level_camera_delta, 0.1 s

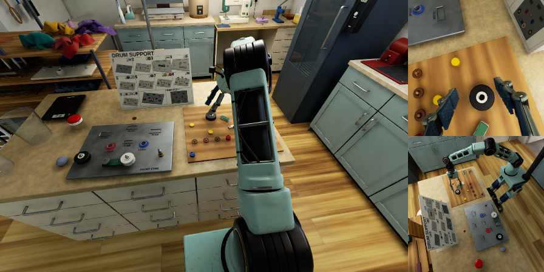R 29 521 666, -46 88 -7, -13 1 99, 72. Base. Camera 611, 0 74 67, 100 0 0

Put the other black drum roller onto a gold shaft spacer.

R510510509501500500500 B500500500
